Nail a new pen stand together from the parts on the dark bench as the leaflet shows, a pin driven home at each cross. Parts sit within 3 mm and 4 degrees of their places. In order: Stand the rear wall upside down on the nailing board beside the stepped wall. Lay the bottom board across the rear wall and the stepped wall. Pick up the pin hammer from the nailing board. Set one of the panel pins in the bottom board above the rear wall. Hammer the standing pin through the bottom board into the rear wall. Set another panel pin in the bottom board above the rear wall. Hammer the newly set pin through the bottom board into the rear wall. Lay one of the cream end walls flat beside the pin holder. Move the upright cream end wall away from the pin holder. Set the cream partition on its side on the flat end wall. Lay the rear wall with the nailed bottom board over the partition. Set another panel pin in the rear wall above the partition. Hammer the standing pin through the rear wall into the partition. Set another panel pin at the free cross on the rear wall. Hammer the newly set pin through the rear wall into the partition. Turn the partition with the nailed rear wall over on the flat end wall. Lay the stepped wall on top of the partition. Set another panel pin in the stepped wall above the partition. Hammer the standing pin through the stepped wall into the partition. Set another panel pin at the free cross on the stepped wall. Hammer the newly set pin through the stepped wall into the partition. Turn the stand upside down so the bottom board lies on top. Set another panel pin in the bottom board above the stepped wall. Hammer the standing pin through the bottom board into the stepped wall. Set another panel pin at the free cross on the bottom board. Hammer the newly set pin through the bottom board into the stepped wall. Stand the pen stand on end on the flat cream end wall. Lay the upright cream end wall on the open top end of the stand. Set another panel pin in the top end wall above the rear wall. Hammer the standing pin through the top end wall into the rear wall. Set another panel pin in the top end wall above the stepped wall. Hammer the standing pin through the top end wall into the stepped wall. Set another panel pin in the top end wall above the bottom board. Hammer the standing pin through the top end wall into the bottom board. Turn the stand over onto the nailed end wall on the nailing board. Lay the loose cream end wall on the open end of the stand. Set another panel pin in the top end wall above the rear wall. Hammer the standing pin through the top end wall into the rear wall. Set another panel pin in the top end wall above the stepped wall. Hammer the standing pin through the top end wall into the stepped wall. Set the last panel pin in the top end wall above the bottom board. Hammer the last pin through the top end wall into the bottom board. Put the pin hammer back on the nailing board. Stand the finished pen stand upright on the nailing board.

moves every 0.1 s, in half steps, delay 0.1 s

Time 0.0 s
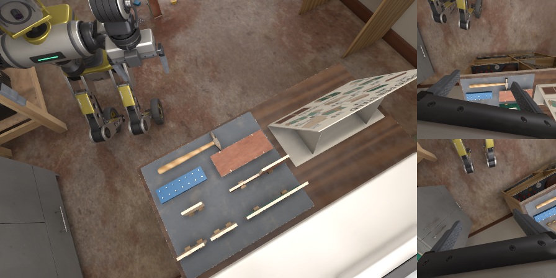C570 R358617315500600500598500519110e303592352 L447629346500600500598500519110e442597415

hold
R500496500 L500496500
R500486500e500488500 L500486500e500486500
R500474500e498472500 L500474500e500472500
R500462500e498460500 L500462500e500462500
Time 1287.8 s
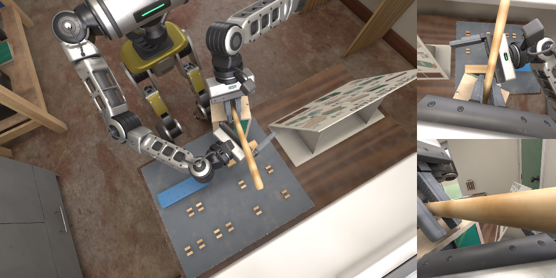C570 R528644316575500566566496425108e425652315 L509638313513590458404500472012e549604390

R498516498
R495520497
hold
R501506496
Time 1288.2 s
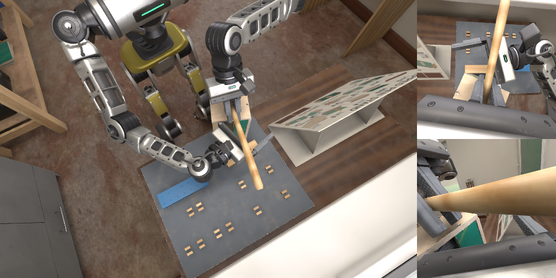C570 R527647316575501566566499425108e424653315 L509638313513590457404501472012e548604390

hold
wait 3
R503504495
R505504493
hold
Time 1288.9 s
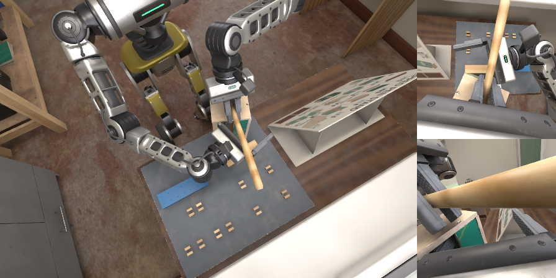C570 R527647316575501566566500425108e424654315 L509638313513590458404501472012e548604390

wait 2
L499538496
L499528496
L499518496
L500508498
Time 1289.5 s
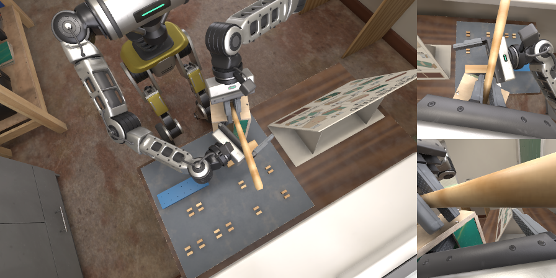C570 R527648315575501566566500425108e424653315 L509638313513590458404501472012e548604389

L500500498
L502494498
L512492500
L523494502
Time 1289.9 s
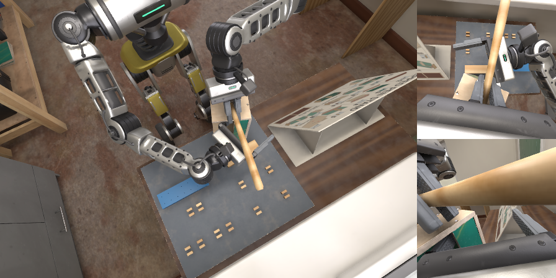C570 R527648315575501566566500425108e424653315 L510637313512590457404500472012e549604390

R500502500 L529498502
L525500503
L515502503
L504506501
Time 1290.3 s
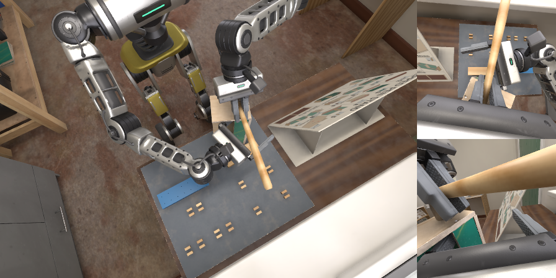C570 R527648315575501566566500425108e424653315 L515637313512589457404500472012e551604393

L500508500
L500508500
L500510500
L500516500
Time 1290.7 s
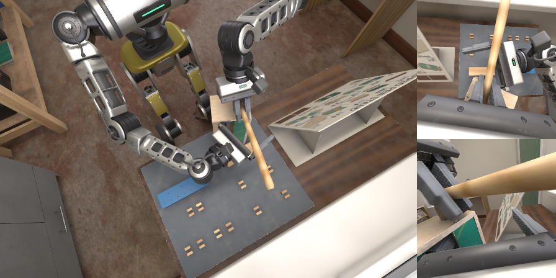C570 R527648315575501566566500425108e424653315 L516638313513589457404500472012e551605393

L500522500
L500526500
L500532498
L500538498
L500542498
L500548498
hold
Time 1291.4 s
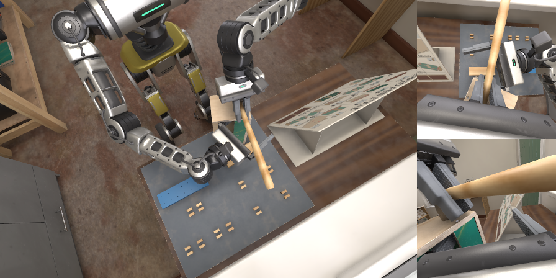C570 R527647315575501566566500425108e424653315 L515638313513589457404500472012e551605393

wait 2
R504502497
hold
R504502497
hold
R506502499
R508502498
R510502498
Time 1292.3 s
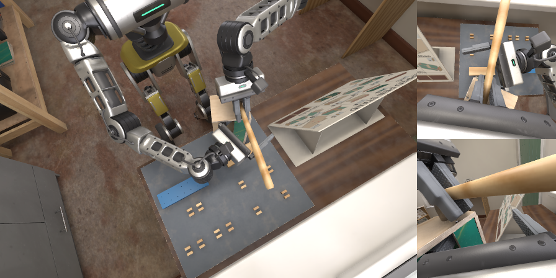C570 R527647316575501566566500425108e424653315 L515638313513589457404500472012e551605393

R509502496
L500548498
hold
R506504499
